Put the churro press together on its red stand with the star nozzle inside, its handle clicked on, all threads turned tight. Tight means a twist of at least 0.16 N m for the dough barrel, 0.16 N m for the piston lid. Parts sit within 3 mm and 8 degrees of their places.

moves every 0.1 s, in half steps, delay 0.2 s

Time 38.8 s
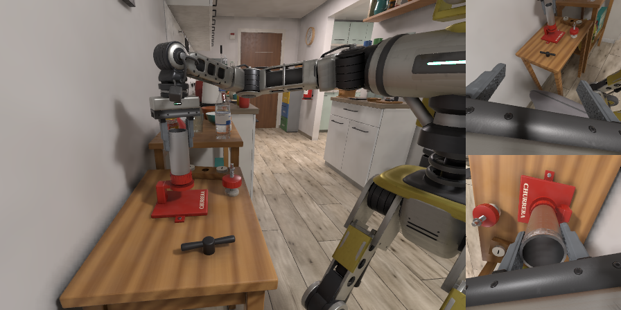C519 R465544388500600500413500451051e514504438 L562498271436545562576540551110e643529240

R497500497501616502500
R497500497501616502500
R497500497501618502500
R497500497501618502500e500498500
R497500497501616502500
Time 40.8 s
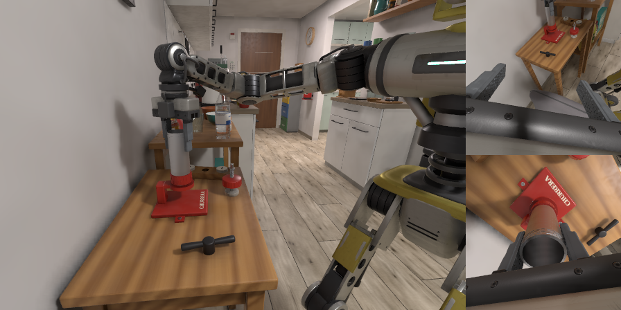C519 R465544387500600499590500456051e514509437 L562498271435545562576540551110e643529240

hold
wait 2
R500500500500500500512
hold
hold
R500500500500472500500
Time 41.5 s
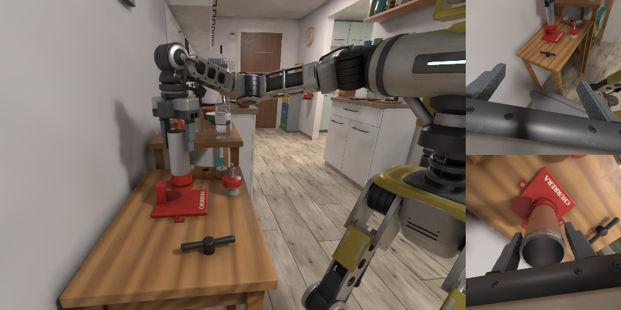C519 R465544387500600499589500455063e514509437 L562498270435545562576540551110e643529240

R499500498502424499500
R497500499502392499500
R499500498499382498500
R500502500499380498500
R500500500500380500500
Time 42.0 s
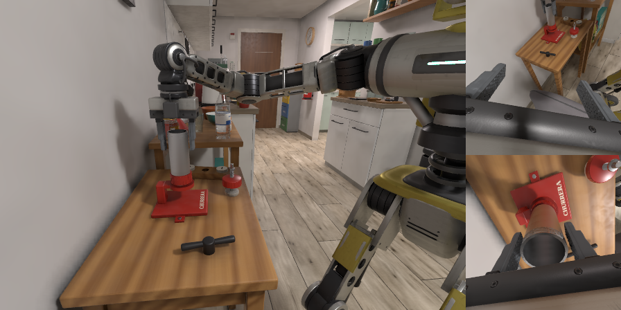C519 R465544387500600500600500500063e514508437 L562498270436545562576540551110e643529240

R500500500500382500500
R501500502500382500500
R500500500500380500500
R500500500500380500500
R500500500498380501500
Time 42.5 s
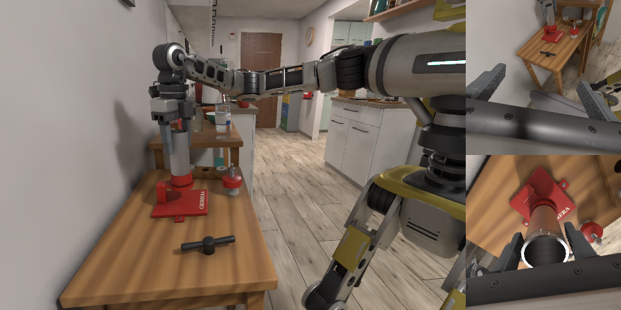C519 R465544387501600500536499593063e514507437 L562498270436545562576540551110e643529240

R500500500498380501500
R500500500500380500500
R500500500502380499500
R500500500500380500500
R500500500500380500500
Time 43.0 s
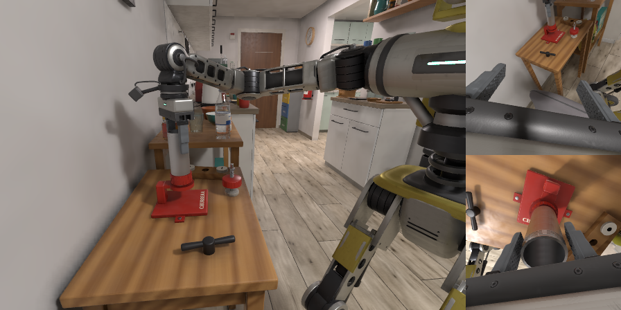C519 R465544387500600500433500574063e514505438 L562498270436545562576540551110e643529240

R500500500500382500500
R500500500500382500500
R500500500500380500500
R500500500500380500500
R500500500499396498500
